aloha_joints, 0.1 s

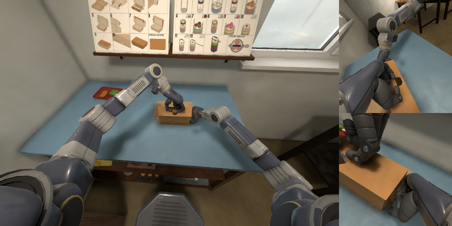R joints 44 50 -78 86 46 -51 32, 579 -95 6, 3 35 -94, 98 16 9, 10, tips 17 29 107, 18 64 107, 6 43 75, -10 41 66, -21 39 59. L joints 13 74 -61 54 94 -89 -51, 536 8 107, -18 3 -98, 3 100 3, 10, tips 17 -29 106, 18 -65 108, 6 -44 74, -10 -40 66, -21 -39 60. Torso joints 514. Base. Head 4 48. Camera 112 5 574, 67 5 -74, 7 -100 0
[0.221, 1.287, -1.069, 0.935, 1.638, -1.557, -0.896, 0.11, 0.017, -0.029, 0.106, 0.018, -0.065, 0.108, 0.006, -0.044, 0.074, -0.010, -0.040, 0.066, -0.021, -0.039, 0.060, 0.772, 0.865, -1.354, 1.508, 0.795, -0.890, 0.565, 0.10, 0.017, 0.029, 0.107, 0.018, 0.064, 0.107, 0.006, 0.043, 0.075, -0.010, 0.041, 0.066, -0.021, 0.039, 0.059, 0.514, 0.000, 0.000, 0.000, 0.071, 0.836]

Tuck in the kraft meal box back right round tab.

[0.222, 1.283, -1.074, 0.936, 1.633, -1.556, -0.898, 0.12, 0.017, -0.029, 0.107, 0.017, -0.066, 0.109, 0.006, -0.044, 0.075, -0.011, -0.040, 0.066, -0.021, -0.039, 0.060, 0.765, 0.866, -1.352, 1.507, 0.790, -0.891, 0.572, 0.09, 0.018, 0.030, 0.107, 0.017, 0.063, 0.108, 0.006, 0.043, 0.075, -0.010, 0.041, 0.066, -0.021, 0.039, 0.060, 0.514, 0.000, 0.000, 0.000, 0.071, 0.836]
